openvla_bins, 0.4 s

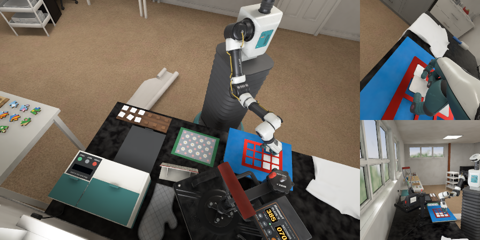R 532 180 1121, -4 56 83, 95 27 -13, 22, tips 17 21 106, 17 71 108, 6 45 65, -10 42 57, -22 41 52. Base. Camera 1124, 4 -56 -83

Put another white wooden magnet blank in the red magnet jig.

126 130 130 131 127 129 18 128 128 128 128 128 128 128 128 128 128 128 128 128 128 128 128 128 128
